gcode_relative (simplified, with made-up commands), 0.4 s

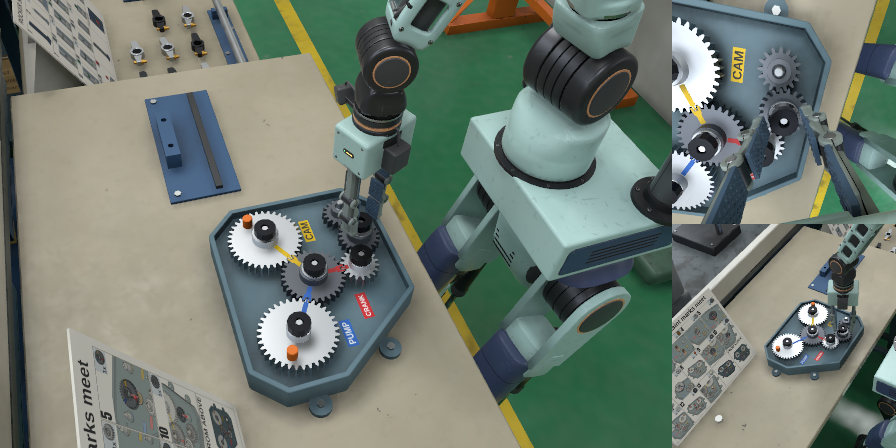R 298 -32 101, 0 -1 -100, -91 -42 0, 40. Base. Camera 605 551 828, -27 -60 -75, -94 34 7

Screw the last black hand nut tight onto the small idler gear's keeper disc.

G91 G1 X0.0 Y0.0 Z0.0 A0.0 B0.0 C0.0 S18.2
